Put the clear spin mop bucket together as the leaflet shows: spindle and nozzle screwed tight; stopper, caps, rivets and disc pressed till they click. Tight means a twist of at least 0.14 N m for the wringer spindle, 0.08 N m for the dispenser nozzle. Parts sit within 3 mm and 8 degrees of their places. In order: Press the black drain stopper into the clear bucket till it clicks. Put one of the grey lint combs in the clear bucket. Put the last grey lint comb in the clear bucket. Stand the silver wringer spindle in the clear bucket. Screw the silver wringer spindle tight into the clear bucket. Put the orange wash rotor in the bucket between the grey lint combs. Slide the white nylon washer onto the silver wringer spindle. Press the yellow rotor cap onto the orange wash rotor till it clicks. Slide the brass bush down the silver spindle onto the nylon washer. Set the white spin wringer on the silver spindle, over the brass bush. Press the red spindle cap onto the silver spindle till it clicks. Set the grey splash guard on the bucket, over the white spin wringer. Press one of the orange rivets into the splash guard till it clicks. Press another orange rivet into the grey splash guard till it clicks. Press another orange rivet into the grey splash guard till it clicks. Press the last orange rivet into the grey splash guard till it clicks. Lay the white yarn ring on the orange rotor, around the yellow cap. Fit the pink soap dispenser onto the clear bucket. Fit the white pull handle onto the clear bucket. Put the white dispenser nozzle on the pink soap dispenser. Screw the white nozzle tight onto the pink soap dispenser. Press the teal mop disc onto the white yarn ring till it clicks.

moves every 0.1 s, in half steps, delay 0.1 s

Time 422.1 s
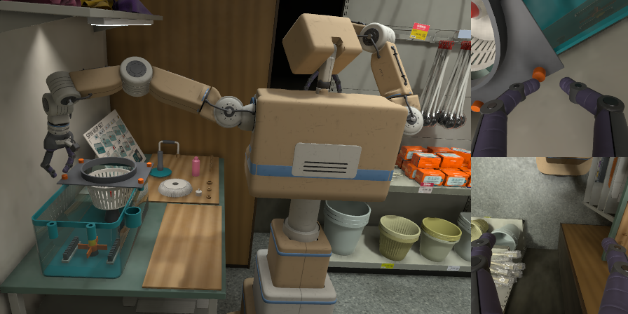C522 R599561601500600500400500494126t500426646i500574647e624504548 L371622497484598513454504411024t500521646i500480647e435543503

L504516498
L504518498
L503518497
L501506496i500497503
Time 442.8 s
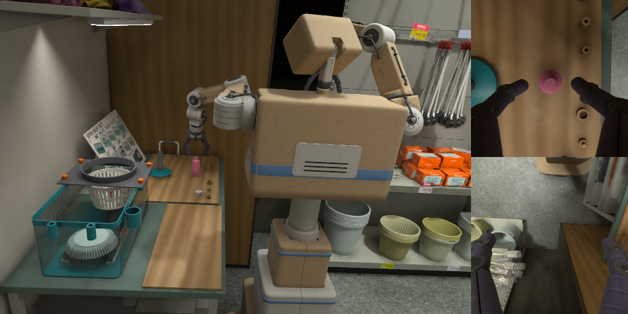C522 R599561602500600500400500494126t500426646i500574647e624504547 L468649626498593536600499506052t500535646i500466646e511560576

L500538497
L500520497
L503506497
hold
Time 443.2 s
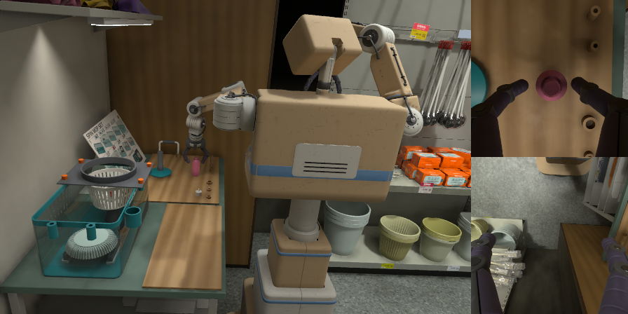C522 R599561602500600500400500494126t500426646i500574647e623504547 L467658625498593536600500506052t500535646i500466646e510565577

hold
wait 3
L501496498
L500496497
hold
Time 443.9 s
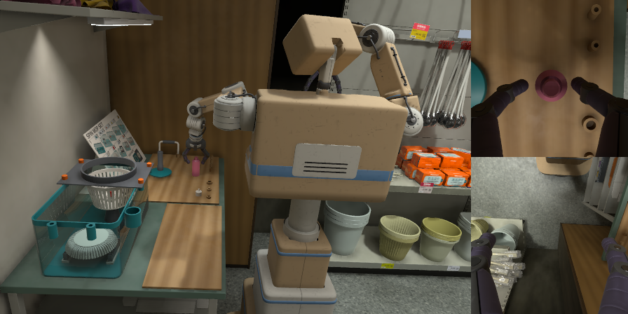C522 R599561602500600500400500494126t500426646i500574647e623504547 L467658625498593536600500506052t500535646i500466646e510565577

hold
Lt500498500i500502500
Lt500495500i500505500
hold
Lt500495500i500505500
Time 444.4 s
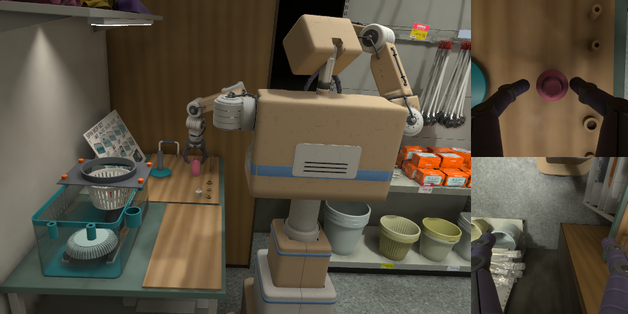C522 R599561602500600500400500494126t500426646i500574647e623504547 L467659625498593536600500506046t500532646i500469646e510566577

Lt500495500i500505500
Li500505500
Lt500495500i500505500
Lt500496500i500505500
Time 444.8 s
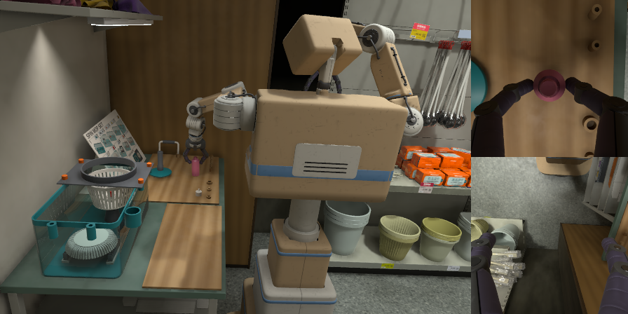C522 R599561602500600500400500494126t500426646i500574647e623504547 L467658625498593536600500506036t500527646i500474646e510565577

Lt500499500i500502500
Lt500491497i500514495
Lt500483494i500526490
Lt500478491i500531486
Lt500479492i500530487
